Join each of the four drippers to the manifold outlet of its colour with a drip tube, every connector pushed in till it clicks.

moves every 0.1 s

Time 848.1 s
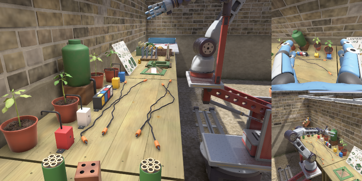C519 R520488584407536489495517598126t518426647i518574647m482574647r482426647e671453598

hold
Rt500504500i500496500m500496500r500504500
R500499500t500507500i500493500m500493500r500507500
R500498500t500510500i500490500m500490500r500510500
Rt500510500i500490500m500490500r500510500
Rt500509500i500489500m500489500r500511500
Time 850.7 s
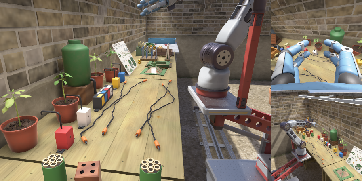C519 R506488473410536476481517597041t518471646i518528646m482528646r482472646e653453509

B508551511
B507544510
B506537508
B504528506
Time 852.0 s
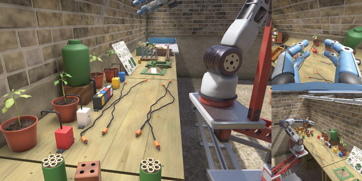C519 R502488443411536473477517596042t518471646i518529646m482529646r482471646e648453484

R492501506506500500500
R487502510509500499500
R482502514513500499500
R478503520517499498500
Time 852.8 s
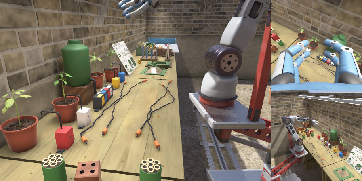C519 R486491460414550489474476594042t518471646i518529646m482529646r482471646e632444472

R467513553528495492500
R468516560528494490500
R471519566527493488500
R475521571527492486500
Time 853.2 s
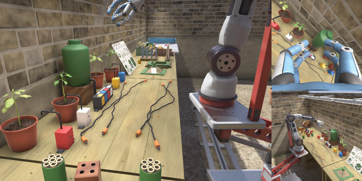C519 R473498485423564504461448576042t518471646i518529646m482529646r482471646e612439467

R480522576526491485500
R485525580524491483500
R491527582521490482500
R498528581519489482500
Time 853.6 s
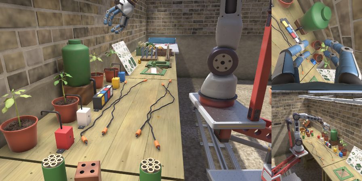C519 R467509518439577518437439549042t518471646i518529646m482529646r482471646e590438472

R504528579517488482500
R510528576514488482500
R514528572511489483500
R518526566509489484500
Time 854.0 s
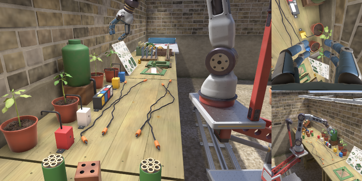C519 R472520550456586524417451525042t518471646i518529646m482529646r482471646e574441484

R519524558507490486500
R519522550505491488500
R518519542504493490500
R516515533503494491500
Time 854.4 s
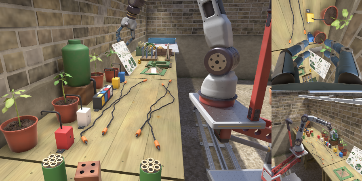C519 R480530571469591526407465510042t518471646i518529646m482529646r482471646e566445495

R513511524502495494500
R508507515501497496500
R504503507
hold
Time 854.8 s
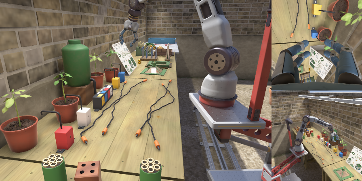C519 R484533578473593526404471504042t518471646i518529646m482529646r482471646e565447499

hold
hold
hold
R499503500e499503500
R499509500e498508499
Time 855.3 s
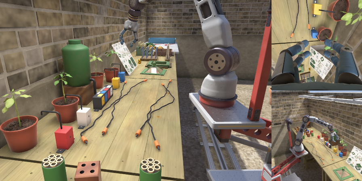C519 R485533578473593526404471504042t518471646i518529646m482529646r482471646e565447499

R499515500e497514499
R499519500e497518498
R499524500e496520499
R500528500e496521500
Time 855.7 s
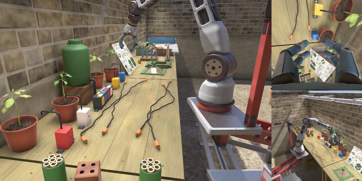C519 R484542578473593526404471505042t518471646i518529646m482529646r482471646e563454499

R501525500e497520499
R500522500e498520499
R500520500e498520498
R500522500e498521499
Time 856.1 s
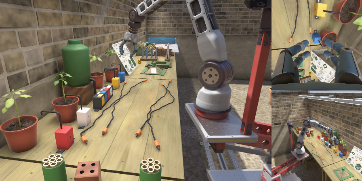C519 R484552578473593526404471504042t518471646i518529646m482529646r482471646e562462498

R501522500e498521499
R501521500e499521499
R500521500e499521499
R500521500e499521499
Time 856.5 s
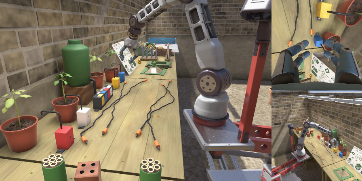C519 R484561578473593526404471504042t518471646i518529646m482529646r482471646e561471498

R501521500e499521499
R501522500e499521499
R500521500e499521500
R500521500e499521500
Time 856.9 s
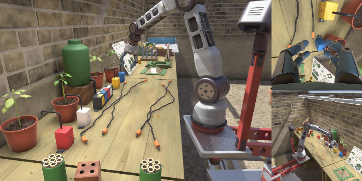C519 R484570578473593526404471505042t518471646i518529646m482529646r482471646e561480498

R501520500e500521499
R501522500e500522500
R500520500e500522499
R500516500e501521499
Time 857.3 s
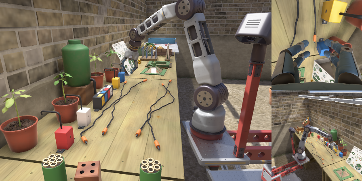C519 R485579578473593526404471505042t518471646i518529646m482529646r482471646e561489497

R500509500e501514499
hold
hold
hold
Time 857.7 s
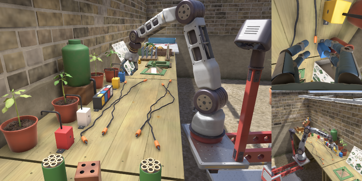C519 R485581578473593526404471504042t518471646i518529646m482529646r482471646e562492497

hold
hold
R498506501498501498500t500502500i500498500m500498500r500502500
R495511502496501496500t500504500i500495500m500495500r500505500
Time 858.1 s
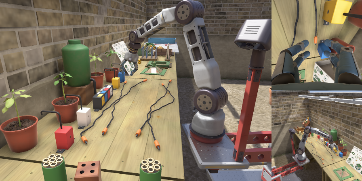C519 R484582579475594524404473506040t518472646i518528646m482528646r482472646e561493498

R493515503493501494500t500504500
R493515503491502492500t500504500i500495500m500495500r500505500
R493518504489503490500t500504500i500496500m500496500r500504500
R492519504487503488500t500502500i500496499m500496499r500504499
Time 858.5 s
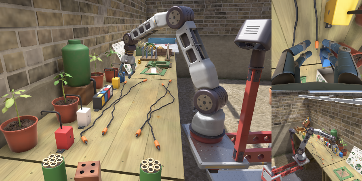C519 R482589580487599511402486512029t518477646i518522646m482522646r482478646e552498506

R493519504488503489500t500511497i500484495m500484495r500516495
R494517503490502491500t500502500i500499500m500499500r500501500
R497515502493502494500t500506499i500492498m500492498r500508498
R498515501496501496500t500496502i500507503m500507503r500493503
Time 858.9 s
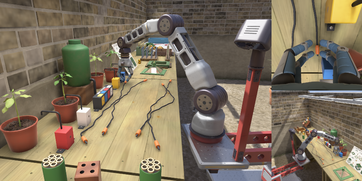C519 R480596580499600498401499516016t518482645i518515645m482515645r482485645e543507516

R499509500
R499504500
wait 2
Rr500499500
R500502500
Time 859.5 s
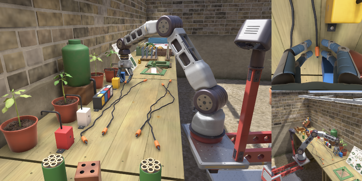C519 R480598580500600498401500515025t518479647i518520647m482521647r482479647e542508517

R500505501
R500506501500499500500
R500506501
R500506501
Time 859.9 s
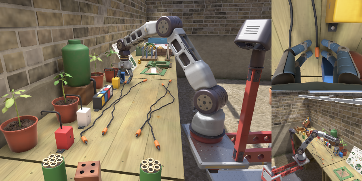C519 R479600581500600498401500515025t518479647i518521647m482521647r482479647e541509517

R500506501499499499500
R500506500
R500500500500500500500m500501500
hold
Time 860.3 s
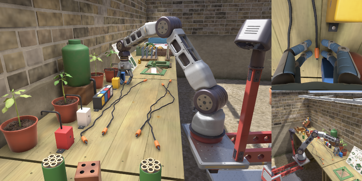C519 R479601581500600497401501514025t518479647i518521647m482520646r482479647e541509518

hold
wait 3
R500501500t500502500i500497500m500498500r500503500
R500502499t500505500i500494500m500495500r500505500
Rt500505500r500505500
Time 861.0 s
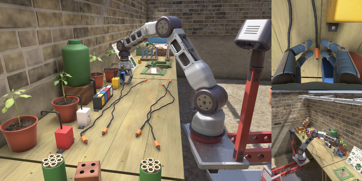C519 R479601581500600498401500514019t518482647i518517647m482519646r482481647e541509518

Rt500505500i500494500m500495500r500505500
Rt500505500i500494500m500495500r500505500
Rt500505500i500494500m500495500r500505500
Rt500505500i500494500m500495500r500505500
